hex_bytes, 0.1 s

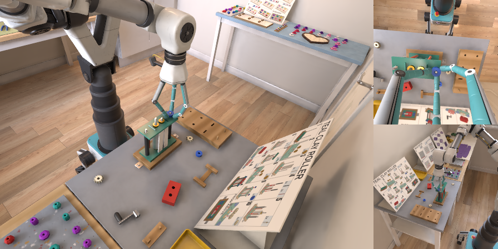R -5 488 552, 0 100 0, 90 0 43, 18, tips 0 -16 198, 20 7 199, -6 7 198. Base. Camera 637, 7 69 72, 100 -10 0

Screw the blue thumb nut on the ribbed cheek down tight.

7FB7FB8018038028EBF9D8008008007F580D8007F47F37F3800800800
